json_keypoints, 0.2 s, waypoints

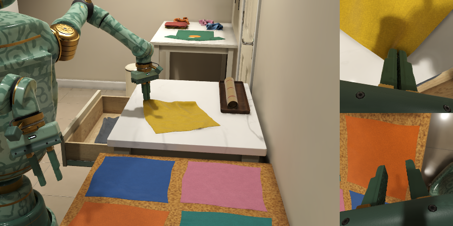R 447 -137 971, 37 1 -93, -65 -71 -27, 28. L 142 621 884, 6 4 -100, -31 -95 -6, 2. Base. Camera 1109 -621 1461, -52 76 -38, 82 57 2
{"right": {"points": [401.9, -137.7, 1082.5, 462.5, -119.8, 977.7, 431.3, -154.1, 964.9]}, "left": {"points": [134.7, 616.7, 1003.4, 138.6, 611.0, 883.1, 145.5, 631.8, 884.3]}, "base": [0.0, 0.0, 0.000]}

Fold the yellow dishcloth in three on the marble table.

{"right": {"points": [401.9, -137.6, 1082.5, 462.5, -119.7, 977.7, 431.3, -154.1, 964.9]}, "left": {"points": [115.5, 639.9, 1003.2, 117.7, 633.5, 882.8, 127.5, 655.8, 884.2]}, "base": [0.2, -0.2, 0.000]}
